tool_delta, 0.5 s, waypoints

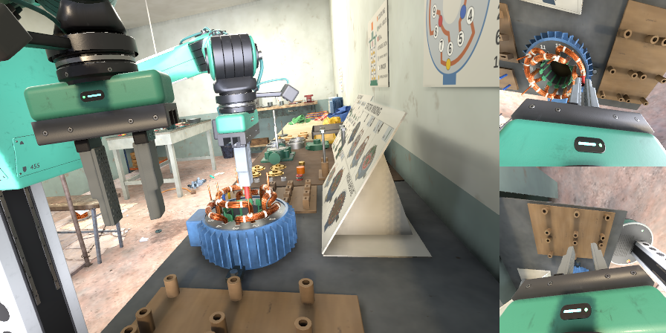R -126 90 263, 1 100 0, -100 1 -4, 32. L -26 143 507, -2 100 2, -23 2 -97, 7. Base. Camera 1122, -3 23 97, 99 13 0

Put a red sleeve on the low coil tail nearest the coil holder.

R500500500501500500500 L499499532501501500493 B500500500
